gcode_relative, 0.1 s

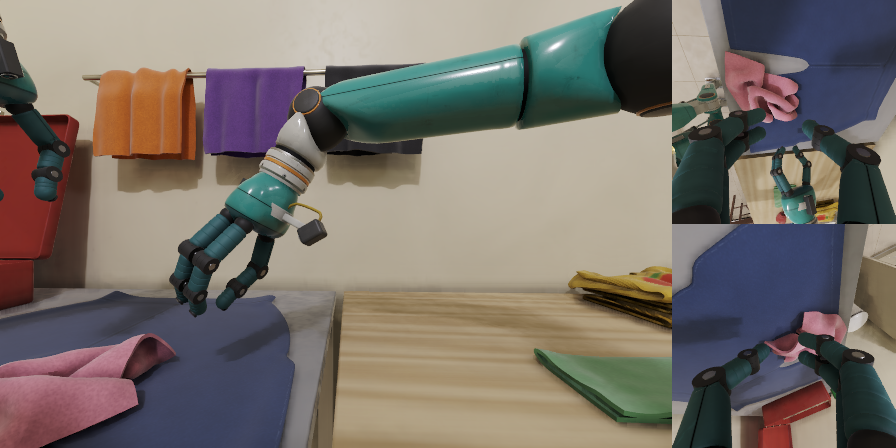R 487 177 878, -13 49 -86, -94 23 27, 31, tips 0 -25 146, 12 24 147, -12 24 147. L 441 363 994, 16 -16 -98, 99 3 15, 40, tips 0 29 145, 12 -28 147, -12 -28 146. Base. Head 6 0. Camera 182 9 958, 100 10 0, 10 -100 0

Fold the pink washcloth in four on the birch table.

T1 G91 G1 X-3.0 Y3.6 Z-3.4 A-0.6 B2.4 C-1.3 S31.4
T2 G91 G1 X0.0 Y0.0 Z0.0 A0.0 B0.0 C0.0 S40.0
